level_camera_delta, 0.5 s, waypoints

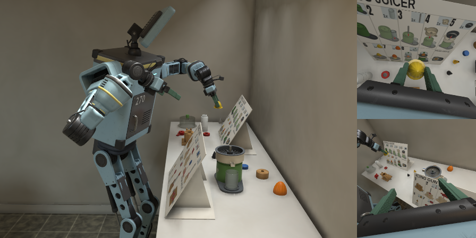R -38 290 1453, 66 56 49, 60 0 -80, 110. L 241 464 2038, 44 90 -9, -19 -1 -98, 40. Base. Camera 714, 0 26 96, 100 -1 0

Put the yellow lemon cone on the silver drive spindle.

R500500500 L499510460500507501461 B500500500
